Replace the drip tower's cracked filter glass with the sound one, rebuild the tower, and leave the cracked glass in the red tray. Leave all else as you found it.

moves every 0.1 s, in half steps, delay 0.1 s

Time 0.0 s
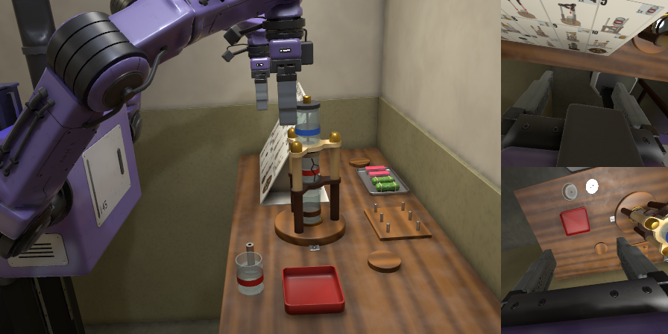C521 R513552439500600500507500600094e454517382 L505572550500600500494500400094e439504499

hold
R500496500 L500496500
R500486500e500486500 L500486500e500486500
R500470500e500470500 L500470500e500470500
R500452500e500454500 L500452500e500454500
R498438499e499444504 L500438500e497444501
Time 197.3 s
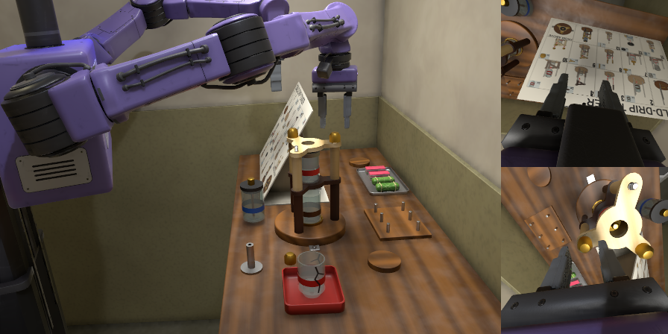C521 R543571491501600500403500524042e494520423 L515563560500600500503500600050e432503571

R436442423499414502500
R418474399499386502500
R412510392499368502500
R412542397499360502500
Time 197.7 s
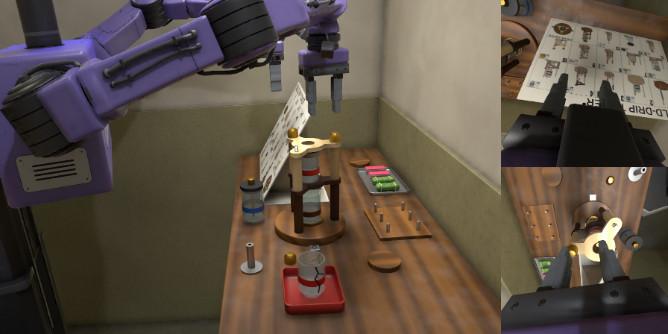C521 R534562480501600500402501480042e494512409 L515563560500600500503500600050e432503571

R423572413499356502500
R435596430499354502500
R448620443499352502500
R455638450499352502500
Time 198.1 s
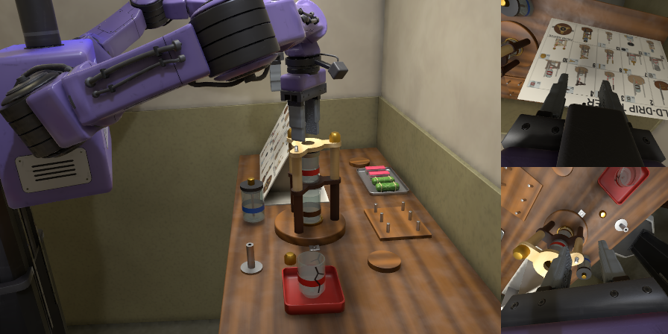C521 R522575465501600500452500412042e493514387 L515563560500600500503500600050e432503571

R460650457499352502500
R463654459502352501500
R467658464502352501500
R472658468502362501500
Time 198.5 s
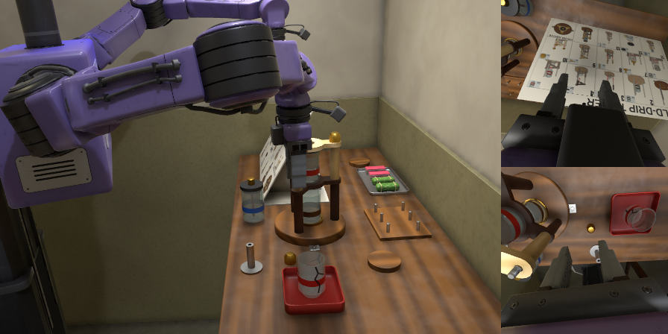C521 R517596460500600500519500402042e494520382 L515563560500600500503500600050e432503571

R477654475500398500500
R482642481500438500500
R489618489
R494588495
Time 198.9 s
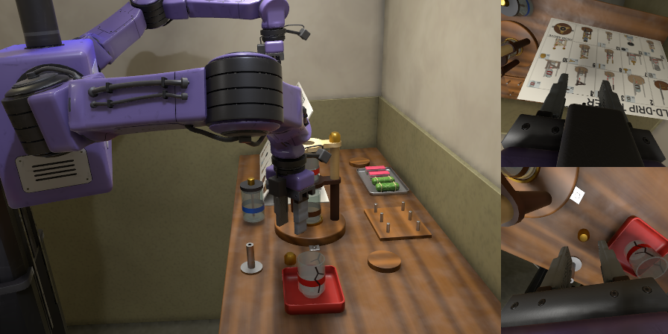C521 R513619456499600500567500426042e495529381 L515563560500600500503500600050e432503571

R497552498
hold
R500508500501500498500
R500502500
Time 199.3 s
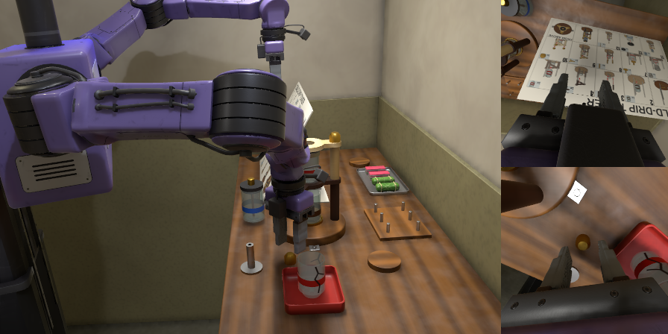C521 R513628455500600500569500427042e496534383 L515563560500600500503500600050e432503571

hold
hold
R499512502
R498526503
R498538503
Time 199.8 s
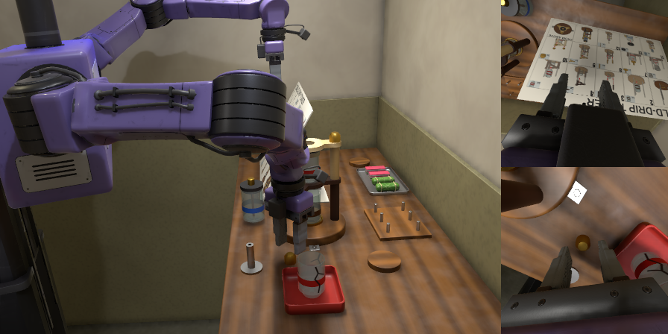C521 R513629455500600500569500427042e496535383 L515563560500600500503500600050e432503571

R498542503
R499538502
R498532499
R498522499
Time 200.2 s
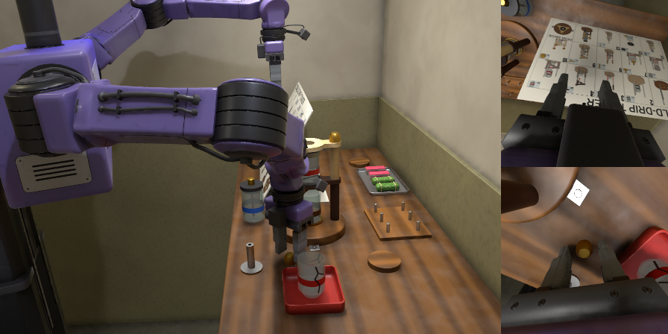C521 R513635456500600500569500427042e496538385 L515563560500600500503500600050e432503571

hold
hold
hold
R500500500500500500470
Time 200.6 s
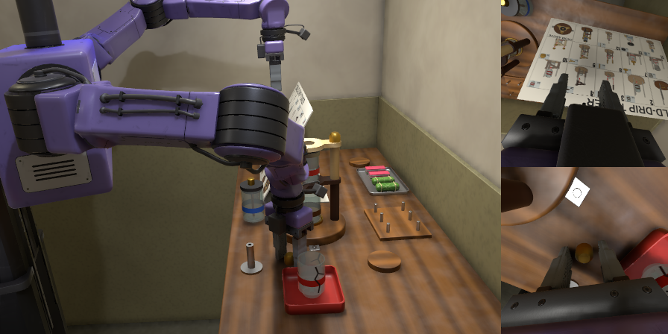C521 R512637456500600500569500427042e496539385 L515563560500600500503500600050e432503571

hold
hold
hold
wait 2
R500484500
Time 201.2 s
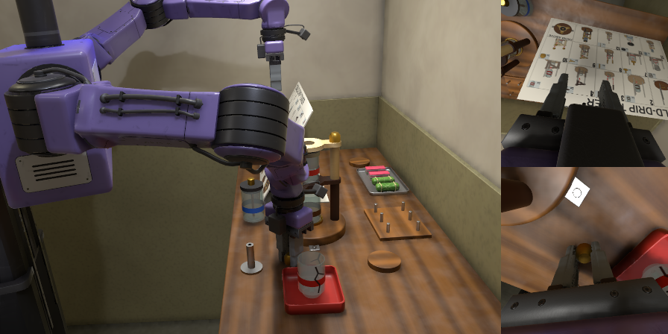C521 R512637456500600500569500427023e496539385 L515563560500600500503500600050e432503571

R500464500
R500432500
R500402503500498500500
R503372510500484500500
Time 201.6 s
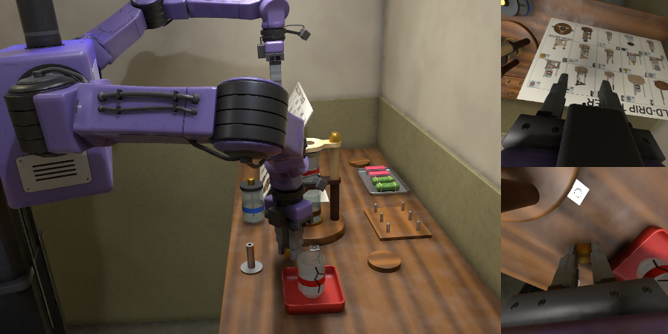C521 R513631456500600500569500427023e496537384 L515563560500600500503500600050e432503571

R505348519500468500500
R510336533499444502500e492422504
R513330543499426502500
R515330549499412502500
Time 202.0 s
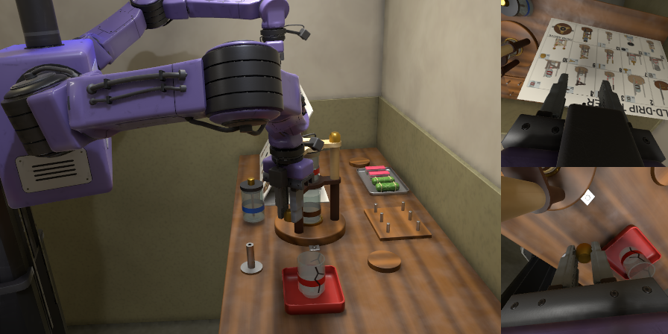C521 R514609459500600500581500441023e495526382 L515563560500600500503500600050e432503571

R516330555500406500500
R519336560500402500500
R519350567500402500500
R521396574500416500500
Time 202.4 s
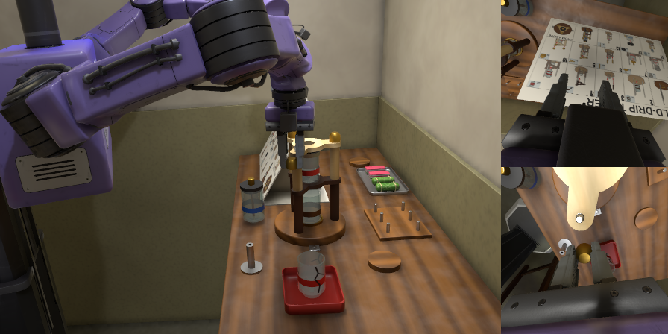C521 R517583467500600500599500486023e493514387 L515563560500600500503500600050e432503571

R523446575500434500500
R517494556500458500500
R512520534
R505524514
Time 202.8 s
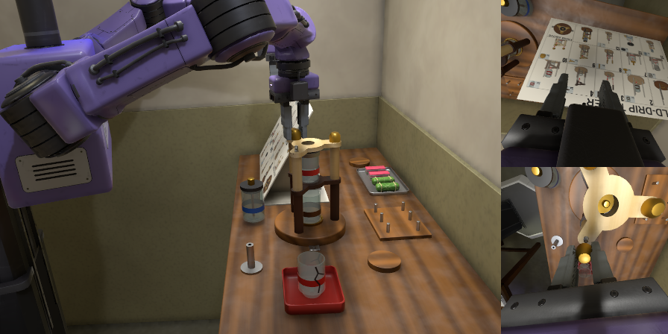C521 R520574478500600499598500521023e493508398 L515563560500600500503500600050e432503571

hold
hold
hold
hold
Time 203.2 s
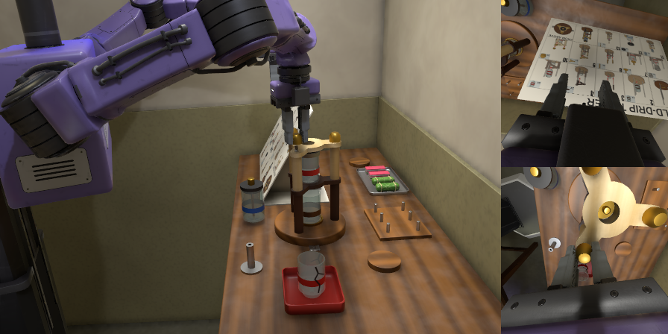C521 R520577479500600500597500523023e494510400 L515563560500600500503500600050e432503571

hold
R500504497
R500508497
R498510499
